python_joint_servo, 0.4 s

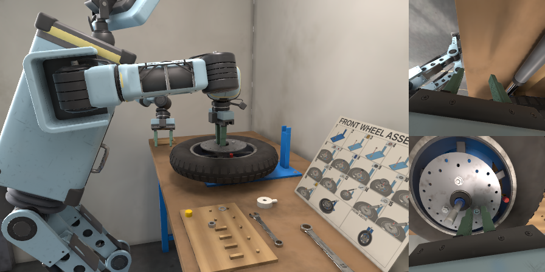R joints 121 7 -102 84 97 -79 -115, 493 25 155, -1 0 -100, 19 -98 0, 20. L joints 88 90 -88 123 100 -61 -76, 317 359 71, -9 -40 -91, 98 -19 -1, 57. Torso joints 420. Base. Camera 158 -994 449, 25 94 -25, 97 -26 -2
right.servo_j([2.105, 0.116, -1.783, 1.464, 1.695, -1.382, -2.008])
right.gripper.move(0.020)
left.servo_j([1.531, 1.566, -1.536, 2.145, 1.752, -1.068, -1.324])
left.gripper.move(0.057)
torso.move(0.420)
base.move(0.000, 0.000, 0.000)

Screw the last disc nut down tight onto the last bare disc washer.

right.servo_j([2.085, 0.118, -1.754, 1.464, 1.667, -1.410, -2.751])
left.servo_j([1.535, 1.569, -1.534, 2.149, 1.753, -1.071, -1.323])
torso.move(0.418)
